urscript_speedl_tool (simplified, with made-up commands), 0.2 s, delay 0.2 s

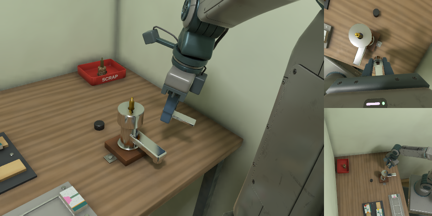R 56 345 515, -16 98 6, 30 -1 95, 28. Camera 452, 6 54 84, 99 -12 0

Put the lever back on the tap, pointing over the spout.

speedl(in_tool([0.126, -0.093, -0.094, -0.06, -0.28, 0.82]), a=5)
rq_move(255)
